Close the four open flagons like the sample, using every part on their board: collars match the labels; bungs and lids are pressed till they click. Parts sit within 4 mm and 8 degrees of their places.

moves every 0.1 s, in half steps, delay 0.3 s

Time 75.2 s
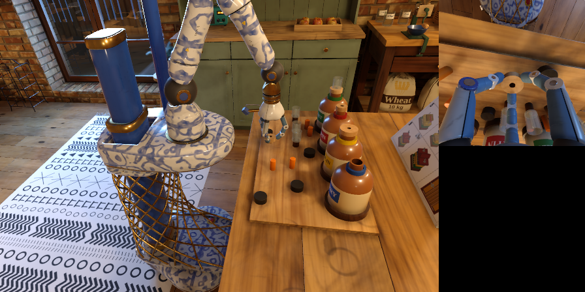C536 R543649466500600500552500586034t500476646i521513646m477513646e490520476

R543452417500504500500
R544456415500506500500
R544458415498506501500
R544458415497506499500
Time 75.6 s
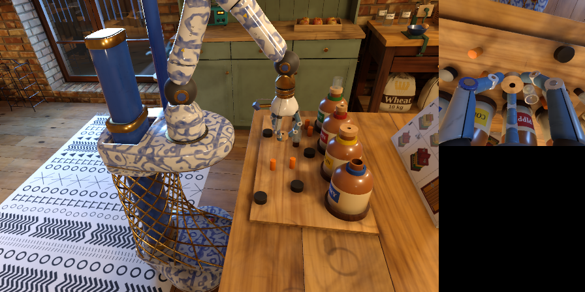C536 R552638449500600501553499585034t500476646i521513646m477513646e490520471

R544456415499508498500
R542456413499508498500
R542456415497508499500e571540473
R544456415498506501500
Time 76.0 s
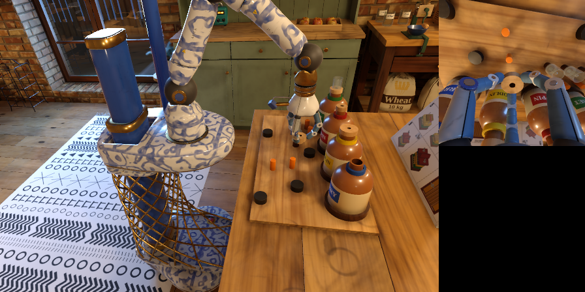C536 R563627428500600501558499581034t500476646i521513646m477513646e496523466

R544458415499506498500
R544458415499506498500
R542460413499508498500
R542464415499506498500
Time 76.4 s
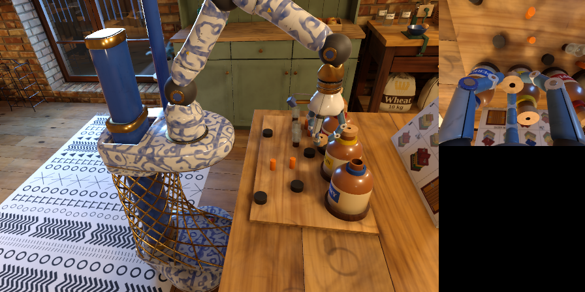C536 R573617410500600501562500579034t500476646i521513646m477513646e506528460

R540478420499506498500
R533492433
R518510458
R503520484499502498500
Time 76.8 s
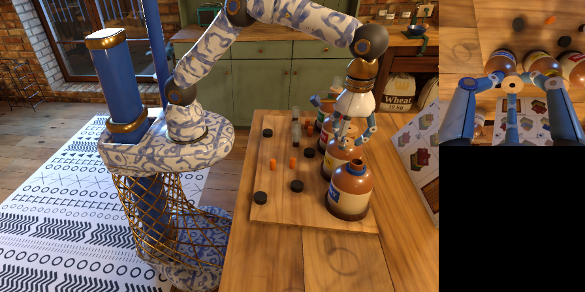C536 R581611394500600501565500576034t500476646i521513646m477513646e516539448

R497516499
hold
hold
hold
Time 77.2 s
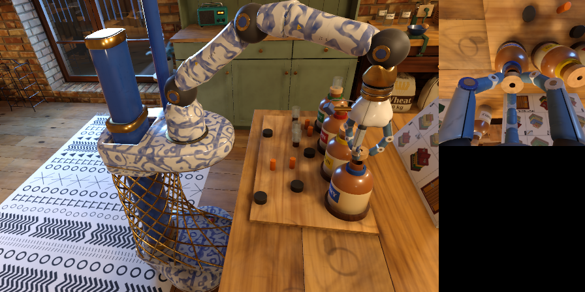C536 R584613389500600501566500575034t500476646i521513646m477513646e519544443

R495506504497500499500
R495512504
R495514504497500499500
R494514502
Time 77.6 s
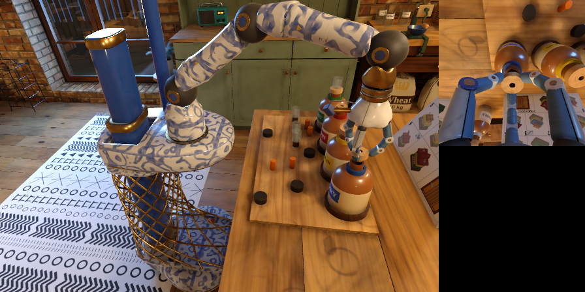C536 R584614389500600500566500575034t500476646i521513646m477513646e519543444

R496518501
R496522501
R496518501
hold
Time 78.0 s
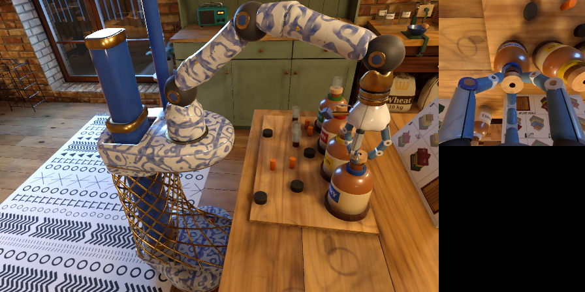C536 R584617389501600499566500575034t500476646i521513646m477513646e519543445

hold
Rt500518493i478486488m524488488
R496506501t500529484i466479475m536481475
R496510501t500532481i462477470m539479470
R496516501
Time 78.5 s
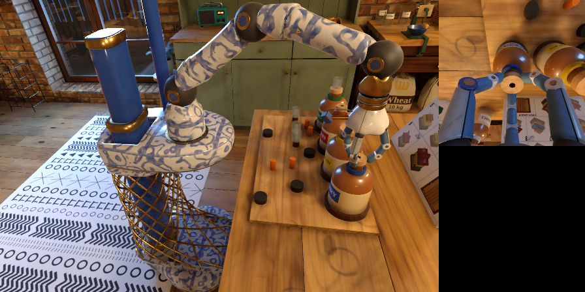C536 R584618389501600499566500575033t500477646i521512645m478513645e519543444

R497522503i462477470m538478470
R497528503
R497528503t500531481i461478470m537477472
hold
Rt500528483i463484472m530478475
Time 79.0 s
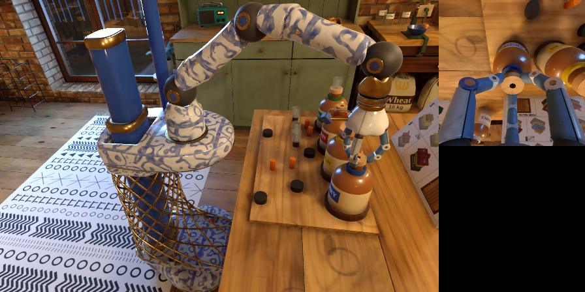C536 R584619389501600499566500575032t500478645i522511645m479514644e519544444

Rt500522486i465487474
Rt500523486
hold
hold
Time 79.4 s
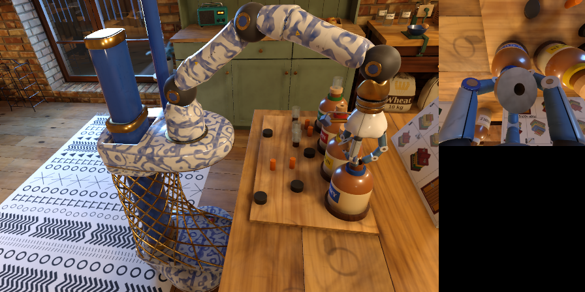C536 R584621389501600499566500575020t500485642i519504643m484513643e519544445

hold
hold
hold
hold
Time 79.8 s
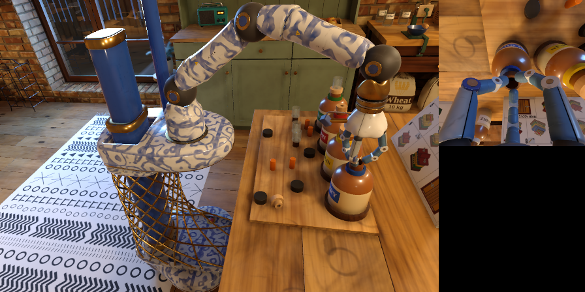C536 R584621389501600499566500575020t500485642i519504643m484513643e519544445

hold
hold
hold
hold
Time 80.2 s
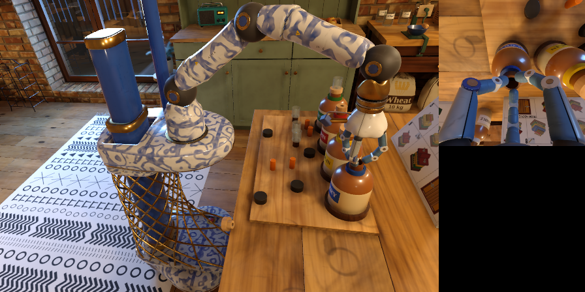C536 R584621389501600499566500575020t500485642i519504643m484513643e519544445

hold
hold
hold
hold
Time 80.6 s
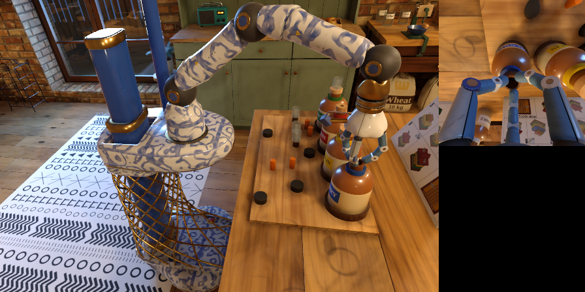C536 R584621389501600499566500575021t500485642i519504643m484513643e519544445

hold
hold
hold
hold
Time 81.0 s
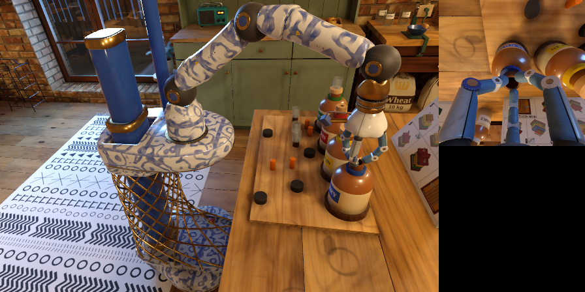C536 R584621389501600499566500575021t500485642i519504643m484513643e519544445

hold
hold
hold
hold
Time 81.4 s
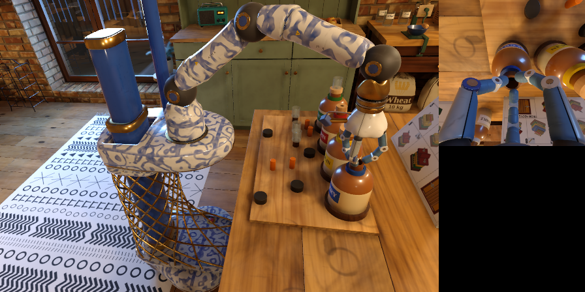C536 R584621389501600499566500575021t500485642i519504643m484513643e519544445

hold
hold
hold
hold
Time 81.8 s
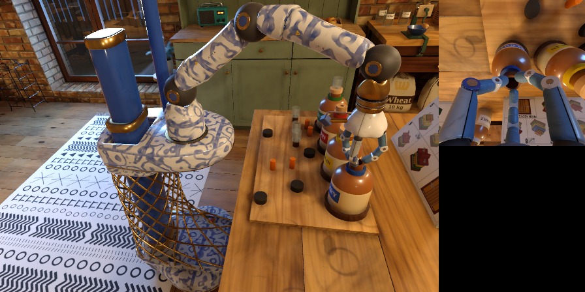C536 R584621389501600499566500575021t500485642i519504643m484513643e519544445

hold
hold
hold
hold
